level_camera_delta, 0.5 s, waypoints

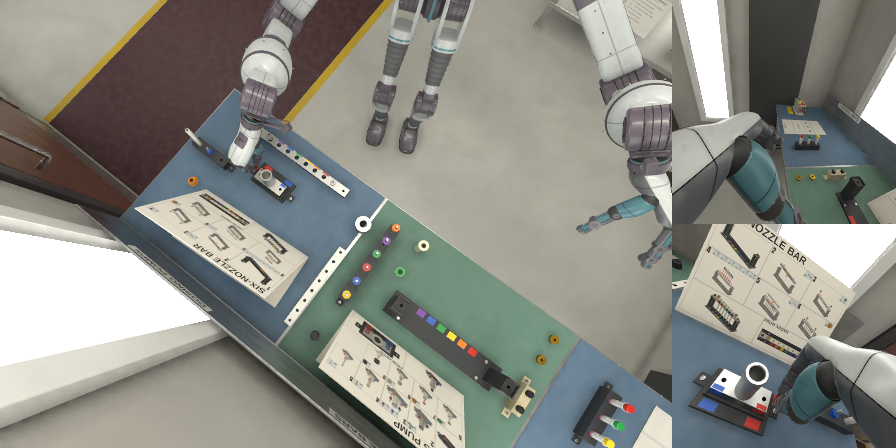R -276 1071 395, 0 100 0, -68 0 -74, 0, tips 22 47 153, 24 70 155, 9 56 79. L 602 774 100, -31 77 -56, -87 1 49, 119, tips 21 14 152, 30 -130 154, 6 -130 154. Base. Camera 2014, -1 98 18, 100 1 0

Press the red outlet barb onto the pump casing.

R511519485499500502500t502508497i501491497m500499501 L500501499t500500500i500500500m500500500 B500500500
